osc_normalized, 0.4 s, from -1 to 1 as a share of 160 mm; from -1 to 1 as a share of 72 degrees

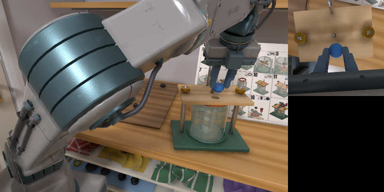R 259 -442 205, 33 4 -94, 14 -99 0, 27. Base. Camera -259 -333 390, 89 17 -42, 19 -98 0

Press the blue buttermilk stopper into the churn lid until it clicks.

[-0.008, 0.018, -0.086, 0.000, 0.000, 0.000, 0.68, 0.000, 0.000, 0.000]
